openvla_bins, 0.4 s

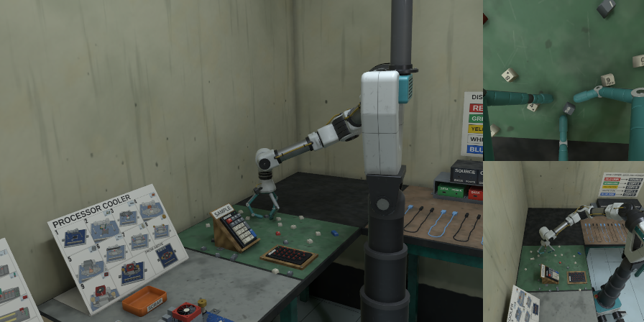R 116 270 1977, 6 97 24, -46 -18 87, 40, tips 0 -26 167, 23 13 167, -23 13 168. Base. Camera 724, -6 -97 -24

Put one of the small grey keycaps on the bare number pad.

128 126 128 128 128 129 47 128 132 128 125 126 128 131 126 128 128 128 128
